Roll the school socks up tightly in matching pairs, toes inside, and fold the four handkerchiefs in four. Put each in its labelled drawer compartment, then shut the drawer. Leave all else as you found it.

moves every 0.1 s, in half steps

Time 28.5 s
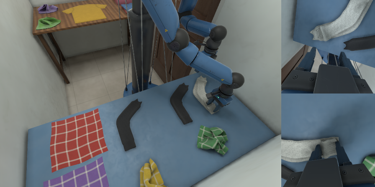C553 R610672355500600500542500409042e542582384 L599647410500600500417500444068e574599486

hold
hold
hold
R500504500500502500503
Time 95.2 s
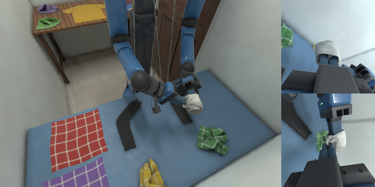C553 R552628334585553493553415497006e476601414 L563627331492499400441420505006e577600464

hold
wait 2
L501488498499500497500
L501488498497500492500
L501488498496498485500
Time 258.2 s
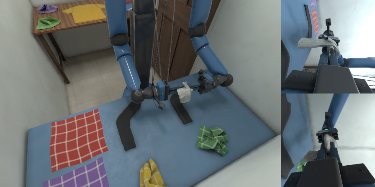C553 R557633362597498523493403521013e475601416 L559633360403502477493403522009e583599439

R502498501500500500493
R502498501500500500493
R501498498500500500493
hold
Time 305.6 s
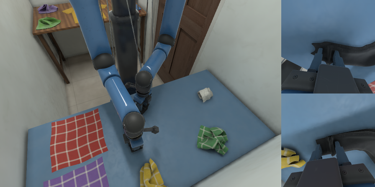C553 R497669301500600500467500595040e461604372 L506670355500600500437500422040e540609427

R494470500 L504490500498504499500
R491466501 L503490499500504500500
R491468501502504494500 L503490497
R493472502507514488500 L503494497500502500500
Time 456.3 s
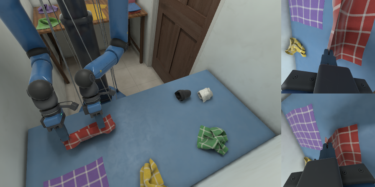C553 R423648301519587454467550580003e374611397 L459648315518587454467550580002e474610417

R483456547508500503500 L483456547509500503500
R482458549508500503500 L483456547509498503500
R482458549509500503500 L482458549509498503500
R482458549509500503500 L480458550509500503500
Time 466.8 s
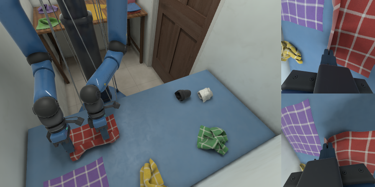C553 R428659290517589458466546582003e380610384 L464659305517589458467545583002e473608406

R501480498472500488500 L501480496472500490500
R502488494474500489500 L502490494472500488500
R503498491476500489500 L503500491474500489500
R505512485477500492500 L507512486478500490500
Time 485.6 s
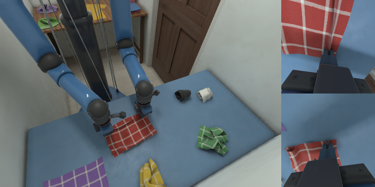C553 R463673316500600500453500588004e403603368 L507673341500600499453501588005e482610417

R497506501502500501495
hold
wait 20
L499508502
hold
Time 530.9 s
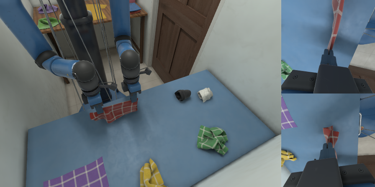C553 R455642330506599487462515591002e391609382 L494642346505599486462515591002e478611429

R468476471492498499500 L472470477495498496500
R467488469 L468486476497498497500
R463496468497500501500 L466494475
R459498466498500499500 L464498470498500499500
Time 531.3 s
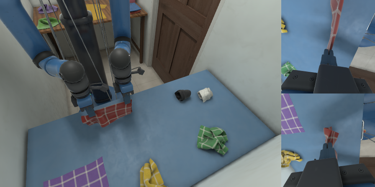C553 R449639324507598484461517590002e388609382 L487639341507598484462518591002e478611425

R456498463 L461498467
R452500462497500501500 L457498465
R449500458 L457498461
R446500455497502501500 L452500457499498497500
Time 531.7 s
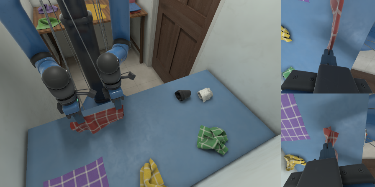C553 R438639315508598483461519590002e385610382 L476638332507598482462519590002e477610417

R445500453 L449500454
R440500449497500501500 L445500451
R438500448 L444500448
R440500449498500499500 L445500451498500499500
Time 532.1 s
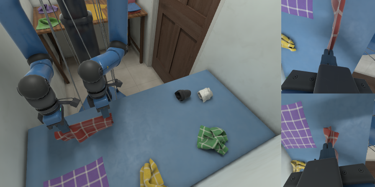C553 R426639305508598482461519590002e383610380 L465638322508598482461520590002e474608407

R447500453 L450500455
R456500463 L460500464
R468500471 L471500475
R482500485 L486502486
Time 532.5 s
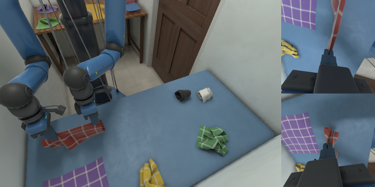C553 R416639297508598482461520590002e383609377 L455638314508598481462521590002e470605399

hold
hold
hold
hold
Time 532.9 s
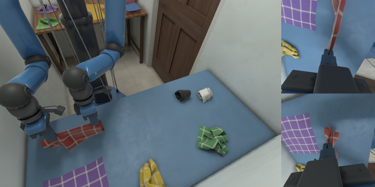C553 R416639297508598482461520590002e383609377 L455638313507598481462521590002e470605398

hold
hold
hold
hold
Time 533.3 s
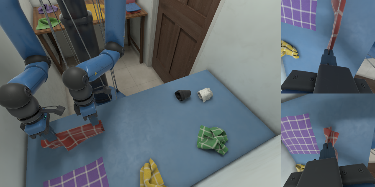C553 R416639297508598482461520590002e383609377 L455638313507598481462521590002e470605398

R500506500497502501500 L503508503501500498500
R500514500496502501500 L503518503499500497500
R499522504496500499500 L500526506497498497500
R497526508494500498500 L499530510497498497500
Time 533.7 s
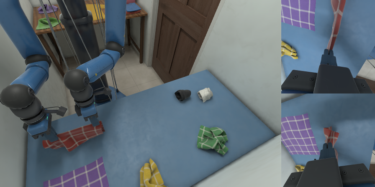C553 R416642297508597479462522590002e382610379 L454642314509597479461523589002e470606400

R491528518492500497500 L494530521497500497500
R487526529492500497500 L491528531495500496500
R484526533492500497500 L487528536493500495500
R484528533492500497500 L487528536493500495500
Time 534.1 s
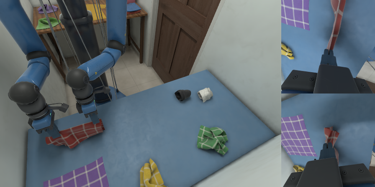C553 R414647303510596475462527588002e378611389 L452647319511596475462527589002e471608408

R485530531492500497500 L488530534493500495500
R487530529492500497500 L491532531495500496500
R488532528492500497500 L491532531495498496500
R486532527492502497500 L489532530495498496500
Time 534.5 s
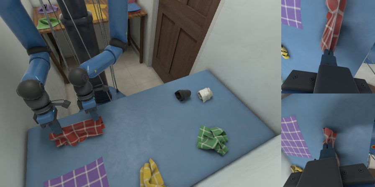C553 R411654309512595470462533587002e373610400 L449654326513595471463532587002e473610416

R485532529492502497500 L489532530494500498500
R487532529494500498500 L490534533494500498500
R487532529494500498500 L490532533495500496500
R485532529494500498500 L489532530495500496500
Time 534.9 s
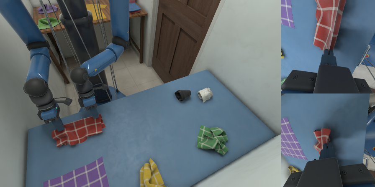C553 R408661317514593465464538585002e369609409 L446661333515593466464537585002e475611423

R485532529494500498500 L489532530495500496500
R485532529494500498500 L491532531495500496500
R488528528494500498500 L491530531
R489524526 L492526527498500499500
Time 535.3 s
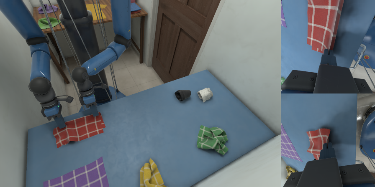C553 R405667322515591462464541584002e365607418 L444667339516591463464541584002e478611428

R491520520496500499500 L494522521498500499500
R493516512 L496516516499498497500
R495510507
hold
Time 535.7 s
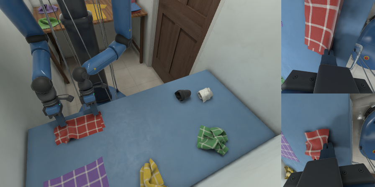C553 R404670325516591461464542583002e364605421 L443670342517591461464542583002e479611430

L503506503
hold
L503504503
hold
R500500500500500500512 L503504503500500500512
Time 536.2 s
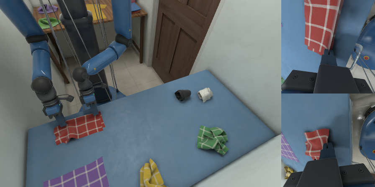C553 R404670325516591461464542583002e364605421 L443670342517591461464542583002e479611430

hold
hold
hold
hold
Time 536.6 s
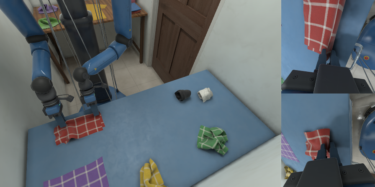C553 R404670325516591461464542583014e364605421 L443670342517591461464542583014e479611430

hold
R500498500 L500496500
R499492504504500501500 L497492503504500501500
R497486509508500503509 L495486509508500503509
R496480511511500504500 L496478511511500504500
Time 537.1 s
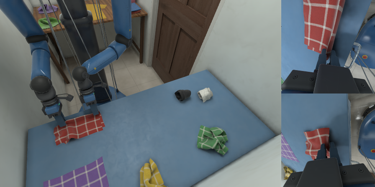C553 R404669326515592463464540584014e364605421 L442669343516592464464540584014e479611430

R495476509513500505514 L497474509513500505514
R494474504517500506500 L499474504516500508500
R496474499521500507504 L500476500520500509510
R495474490521500507500 L502476494521500507500
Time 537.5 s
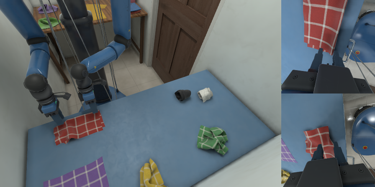C553 R403663327511596475462527589032e367607416 L442663344511596475462527589031e477611427

R493476483520500509503 L502476488521500507504
R494478476520500509500 L504478482520500509500
R494480470520500509504 L508480477518500509503
R493482466518500509500 L511484476518500509500
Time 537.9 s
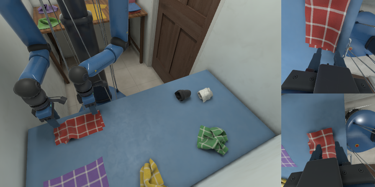C553 R401658322505599490461511591039e372610403 L443658341504599490461511592038e474610419

R493484466516500508500 L509488476517500506500
R495490473513500505500 L508492477511500504500
R497494480508500503500 L506494483508500503500
R499496491
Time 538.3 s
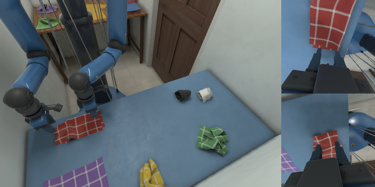C553 R400656316501600500461501592039e376611392 L445656336500600500461500592038e471609410

L500498500500500500503
hold
hold
hold
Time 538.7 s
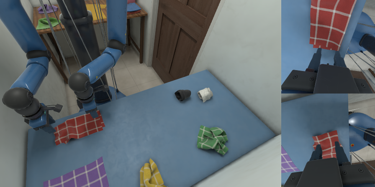C553 R400655316500600500461501592039e376611391 L445656336500600500461500592038e471609410

L500500500500498500503
hold
hold
R503496486502500501503 L503496486
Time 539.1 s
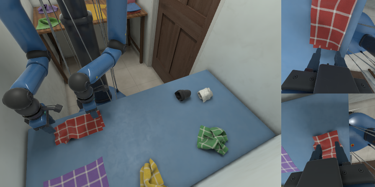C553 R400655316500600500461501592039e376611391 L445656336500600500460500592041e471609410

R507494469502500501504 L509494469
R511490451 L513490452
R513488439500500500507 L516486438500502500504
R515484429 L518484428
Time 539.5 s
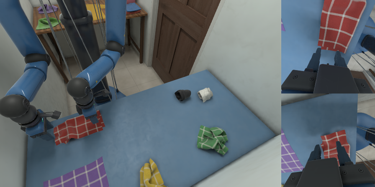C553 R402654308500600500461500592046e380610381 L447654328500600500460500592041e470606401

R516482421 L522482421500500500507
R516482419 L523480419500500500500
R518482419500500500505 L520480420
R519480418 L520480420
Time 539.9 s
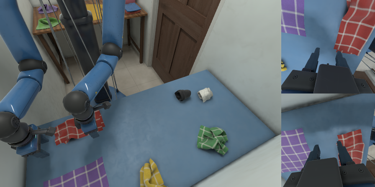C553 R406650288500600501461499592051e384605363 L452650308500600501461499592048e469599385

R518480419 L521480418498500499505
R518482419 L521480418
R518482419498500499504 L520480420
R516482427 L520482426500502500500
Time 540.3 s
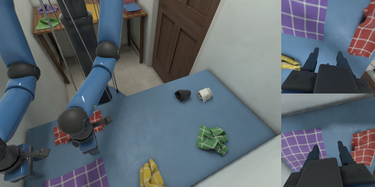C553 R410646270500600501461499592055e389597346 L456646290500600501461500592053e469588368

R513484435 L517484436500502500503
R510488448 L514486450
R508490465 L510490465
R504494482 L504494482
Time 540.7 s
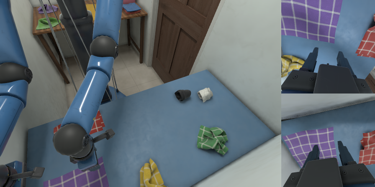C553 R412644258500600501461499592055e391588335 L459644278500600501462499592056e469575356

hold
R499498502
hold
hold
